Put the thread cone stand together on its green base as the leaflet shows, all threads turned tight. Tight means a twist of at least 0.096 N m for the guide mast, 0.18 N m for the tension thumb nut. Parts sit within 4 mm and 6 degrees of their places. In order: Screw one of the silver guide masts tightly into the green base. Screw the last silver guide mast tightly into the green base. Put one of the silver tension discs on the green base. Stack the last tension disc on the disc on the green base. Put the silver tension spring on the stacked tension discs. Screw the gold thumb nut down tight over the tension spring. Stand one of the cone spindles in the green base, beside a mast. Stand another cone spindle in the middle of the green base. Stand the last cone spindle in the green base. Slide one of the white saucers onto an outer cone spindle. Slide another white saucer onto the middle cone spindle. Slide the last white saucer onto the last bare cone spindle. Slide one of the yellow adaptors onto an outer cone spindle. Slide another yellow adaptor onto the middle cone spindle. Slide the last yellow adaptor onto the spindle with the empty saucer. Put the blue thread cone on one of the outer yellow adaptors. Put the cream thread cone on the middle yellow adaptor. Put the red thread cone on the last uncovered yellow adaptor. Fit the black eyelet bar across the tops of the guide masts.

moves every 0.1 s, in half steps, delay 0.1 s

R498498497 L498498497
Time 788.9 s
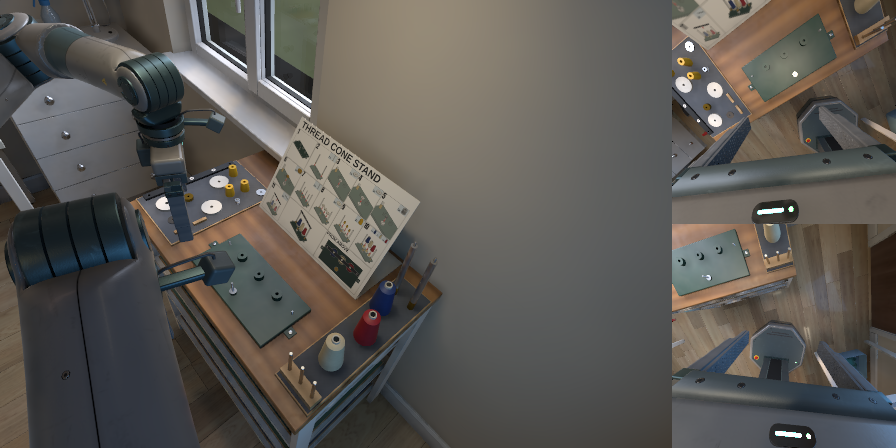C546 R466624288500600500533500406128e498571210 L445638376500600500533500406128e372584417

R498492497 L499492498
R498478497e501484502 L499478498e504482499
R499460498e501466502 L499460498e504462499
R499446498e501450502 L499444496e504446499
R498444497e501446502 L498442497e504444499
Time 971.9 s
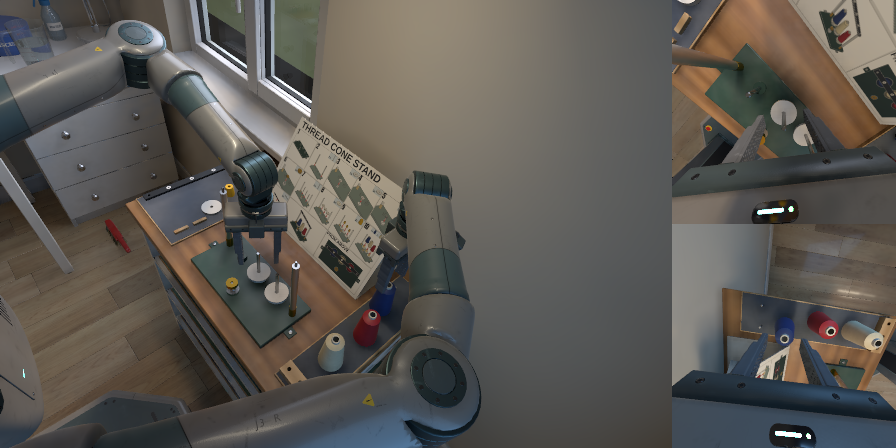C546 R557669365500600501427500432060e539602281 L480680384500600500599500514071e416586431

L500418605500472500500
L491444631500468500500
L476472648500466500500e425494535
L461494654500464500500e420504536
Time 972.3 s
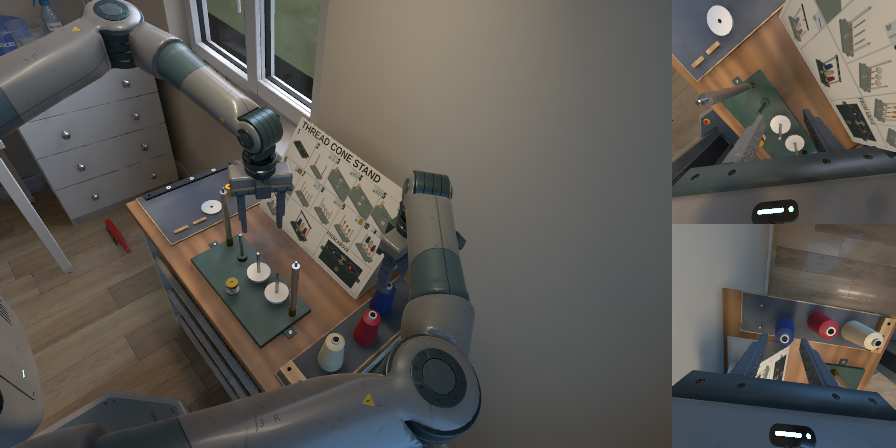C546 R557669365500600501427501432060e539602281 L481668398500600500596500527071e407579435

L440512649500464500500
L422526637500464500500
L399538617502464499500
L381546598503464500500
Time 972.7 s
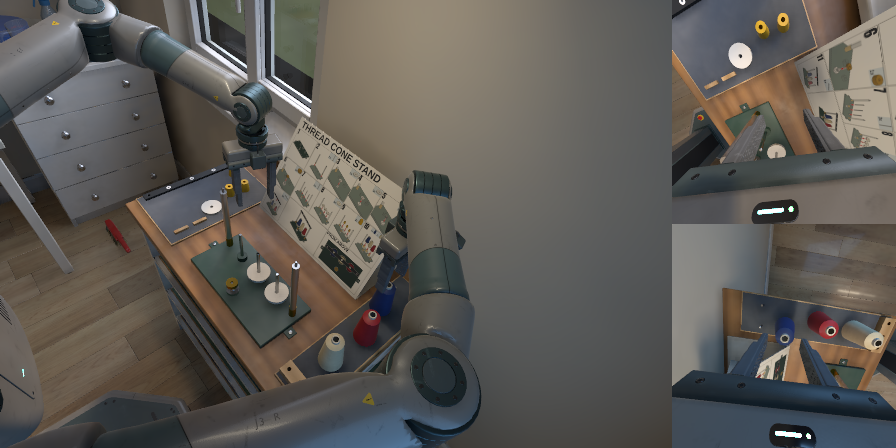C546 R557669365500600501427500432060e539602281 L471669424500600499588500548071e392580442

L367552575503468500500e376528528
L360558558501470502500e376526521
L368564545500476500500
L385568534500482500500
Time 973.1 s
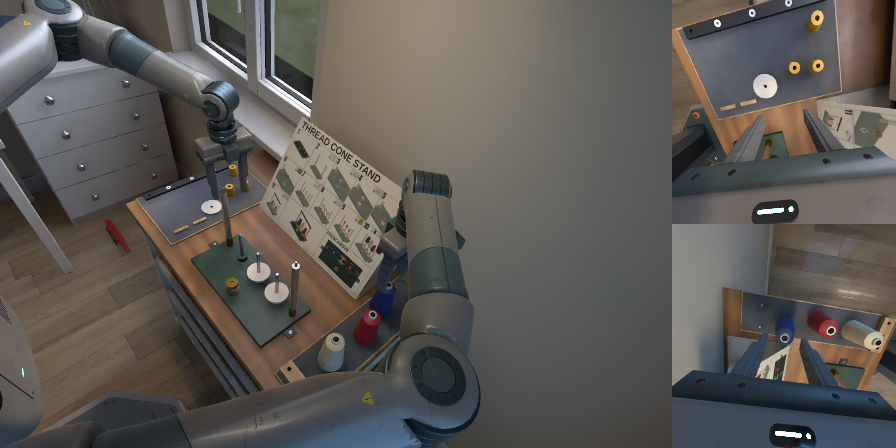C546 R556669365500600501427500432060e539602281 L451678437500600500578500563071e372585447

L420564522
L452556512
L481536504
L493520500
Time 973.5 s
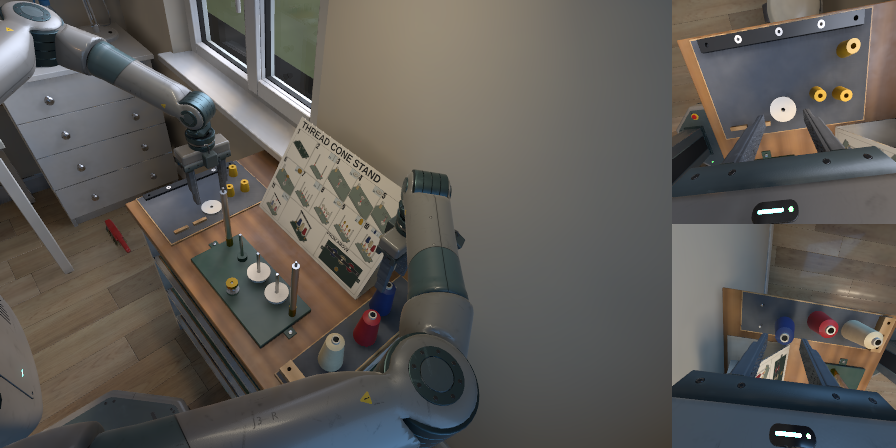C546 R556669365500600500427501432060e539602281 L438688441501600500574499567071e358590448

hold
hold
hold
hold
hold
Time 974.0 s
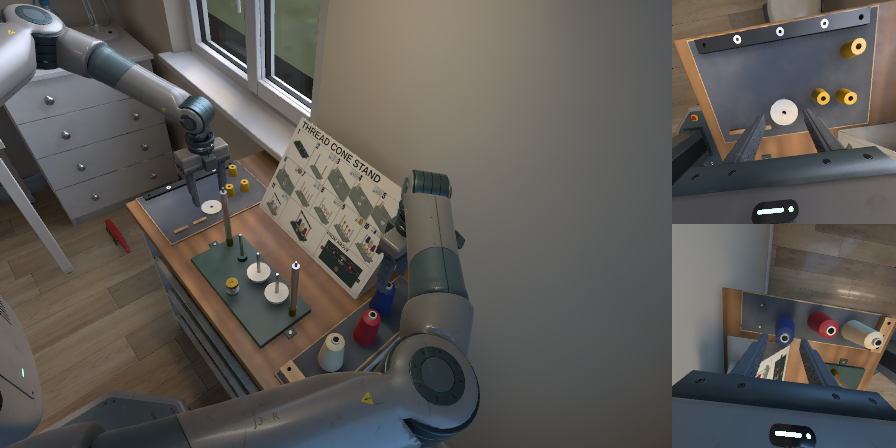C546 R556669365500600500427500432060e539602281 L438690441500600500574500567071e358591448

hold
L502496496
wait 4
L499518498
L499536498
